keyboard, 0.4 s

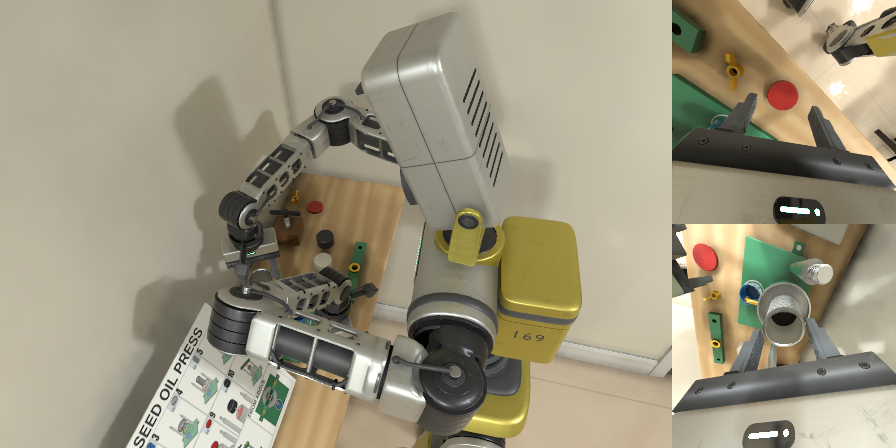R -234 868 653, 0 100 0, -97 0 -24, 60. L -64 1000 564, 0 100 0, 24 0 -97, 72. Base. Camera 1049, -5 74 68, 100 7 0

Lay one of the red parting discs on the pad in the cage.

R> d3 r15 w12 q1 z12
